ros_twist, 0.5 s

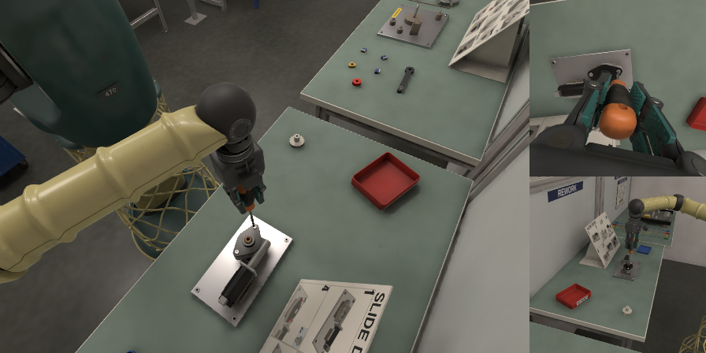R 684 35 216, 0 -1 -100, 23 97 -1, 30. Camera 960 -134 746, -44 36 -83, 71 70 -8

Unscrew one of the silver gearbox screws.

twist: {linear: {x: -0.001, y: 0.002, z: 0.001}, angular: {x: 0.01, y: -0.02, z: -1.90}}
gripper: {position: 0.021}
